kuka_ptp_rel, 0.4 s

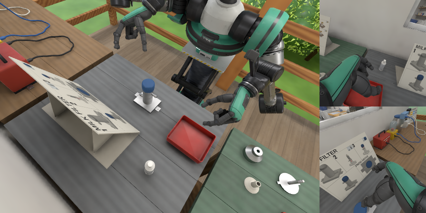R joints 94 54 -58 132 59 -115 142, 472 -174 1123, 52 35 -78, 39 -91 -14, 93, tips 15 -7 124, 24 101 125, 6 101 125, -10 40 66, -21 39 59. L joints 32 39 -3 135 39 -87 82, 510 183 1067, 38 -63 -68, -86 -52 0, 35, tips 15 -12 124, 15 -80 125, 6 -44 73, -10 -40 66, -21 -39 60. Torso joints 228. Base. Camera 825 174 1480, -49 -26 -83, -58 81 9

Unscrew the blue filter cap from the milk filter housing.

R: PTP_REL {A1 22.96, A2 -10.90, A3 -26.90, A4 -12.82, A5 18.28, A6 0.49, A7 13.66}
R: GRIP(85.5)
R: SET_thumb({thumb_x 0.1, thumb_y 7.5, thumb_z 0.9})
R: SET_index({index_x -0.1, index_y -2.6, index_z 0.5})
R: SET_middle({middle_x 0.0, middle_y -2.7, middle_z 0.0})
R: SET_little({little_x -0.9, little_y 0.4, little_z -1.2})
L: PTP_REL {A1 2.10, A2 0.67, A3 -1.28, A4 -0.79, A5 0.67, A6 -2.27, A7 -0.24}
L: GRIP(24.6)
L: SET_thumb({thumb_x 0.0, thumb_y -4.7, thumb_z -0.7})
L: SET_index({index_x 0.1, index_y 5.9, index_z -0.7})
L: SET_ring({ring_x 0.1, ring_y 1.2, ring_z -0.5})
L: SET_little({little_x -0.2, little_y 1.0, little_z -0.5})
SET_base({forward -0.3, left 0.1, turn_left 0.01})
